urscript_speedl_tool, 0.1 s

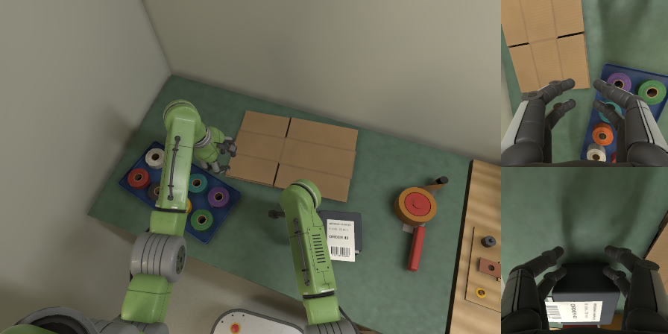R 96 989 261, 12 99 -2, 10 0 99, 60, tips 18 -38 147, 18 38 146, -18 38 146, -18 -38 146. L -135 887 447, 26 96 7, -39 17 -91, 26, tips 18 20 147, 18 -22 146, -18 -22 147, -18 22 147. Base. Camera 1901, -6 90 43, 100 6 0

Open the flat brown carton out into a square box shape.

speedl(in_tool([-0.047, 0.001, 0.018, 0.00, 0.00, 0.00]), a=5) # right
rq_move(132) # right
set_thumb([0.000, 0.000, 0.000]) # right
set_index([0.000, 0.000, 0.000]) # right
set_middle([0.000, 0.000, 0.000]) # right
set_ring([0.000, 0.000, 0.000]) # right
speedl(in_tool([-0.071, -0.269, -0.051, 0.51, 0.21, -0.38]), a=5) # left
rq_move(219) # left
set_thumb([0.000, 0.000, 0.000]) # left
set_index([0.000, 0.000, 0.000]) # left
set_middle([0.000, 0.000, 0.000]) # left
set_ring([0.000, 0.000, 0.000]) # left
set_base([0.000, 0.000, 0.00])
